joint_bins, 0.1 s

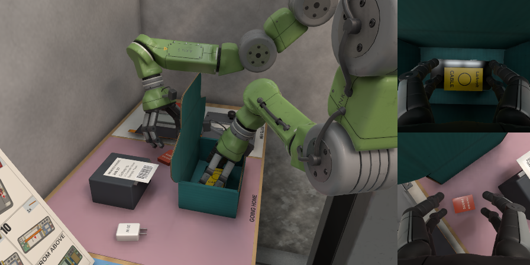R joints -8 0 31 62 140 145 78, 414 -78 877, -35 24 -91, 56 83 0, 72, tips 18 -44 147, 18 43 146, -18 43 147, -18 -44 147. L joints -67 -38 29 96 128 93 -48, 272 2 836, 43 0 -90, 0 -100 0, 94, tips 18 55 147, 18 -55 147, -18 -53 147, -18 57 147. Torso joints 832. Base. Camera 172 664 1342, 18 -85 -50, -97 -22 3

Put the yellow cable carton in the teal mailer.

128 128 128 128 128 128 128 145 128 128 128 128 128 128 128 128 128 128 128 128 127 127 129 129 127 130 127 192 128 128 128 128 128 128 128 128 128 128 127 128 128 128 128 128
